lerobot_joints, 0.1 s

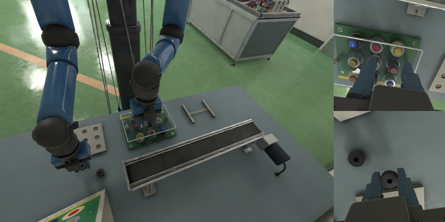R joints 1 12 70 0 -82 -8, 504 -223 45, 0 0 -100, 13 -99 0, 27. L joints -30 7 94 0 -101 37, 428 18 140, 0 0 -100, 13 -99 0, 42. Torso joints 831. Base. Camera 754 -46 614, -59 26 -76, 26 96 12
{"right_j1.pos": 0.9, "right_j2.pos": 12.4, "right_j3.pos": 69.9, "right_j4.pos": -0.2, "right_j5.pos": -82.1, "right_j6.pos": -8.5, "right_grip.pos": 28, "left_j1.pos": -29.5, "left_j2.pos": 7.2, "left_j3.pos": 93.9, "left_j4.pos": -0.1, "left_j5.pos": -101.2, "left_j6.pos": 36.9, "left_grip.pos": 45, "t1.pos": 830.6, "forward.pos": 0.0, "left.pos": 0.0, "turn_left.pos": 0.0}

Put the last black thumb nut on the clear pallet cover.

{"right_j1.pos": -4.7, "right_j2.pos": 9.6, "right_j3.pos": 74.5, "right_j4.pos": 0.0, "right_j5.pos": -84.1, "right_j6.pos": -3.0, "right_grip.pos": 0, "left_j1.pos": -28.5, "left_j2.pos": 14.1, "left_j3.pos": 85.9, "left_j4.pos": -0.1, "left_j5.pos": -100.0, "left_j6.pos": 35.9, "left_grip.pos": 45, "t1.pos": 830.6, "forward.pos": -0.1, "left.pos": 0.0, "turn_left.pos": 0.0}
